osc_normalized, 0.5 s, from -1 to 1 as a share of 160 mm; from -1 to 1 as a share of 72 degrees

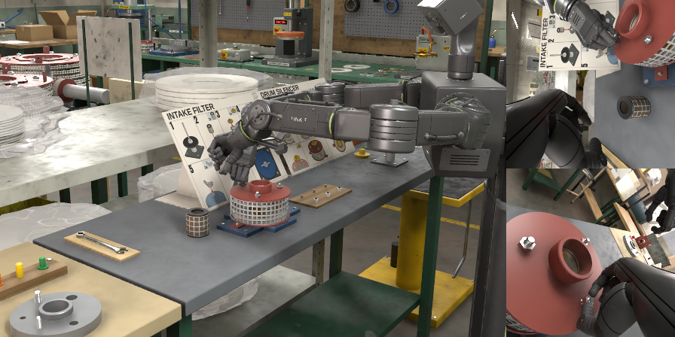R 605 54 87, 19 -2 -98, 8 100 0, 2, tips 15 29 90, 15 51 91, 6 37 60, -8 34 54, -18 33 49. L 638 258 182, 52 25 -82, -42 91 0, 11, tips 15 -23 90, 15 -56 92, 6 -37 62, -8 -34 56, -18 -33 50. Base. Camera 388 1690 614, 11 -95 -28, -99 -12 1

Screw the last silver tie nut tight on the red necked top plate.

[-0.012, -0.012, -0.002, -0.004, 0.003, -0.730, 1.00, -0.003, -0.010, 0.010, -0.002, 0.010, 0.008, 0.000, 0.001, -0.025, 0.000, 0.000, -0.015, 0.000, -0.001, -0.014, 0.000, 0.000, 0.000, 0.000, 0.000, 0.000, 0.73, 0.000, 0.000, 0.000, 0.000, 0.000, 0.000, 0.000, 0.000, 0.000, 0.000, 0.000, 0.000, 0.000, 0.000, 0.000, 0.000, 0.000, 0.000]
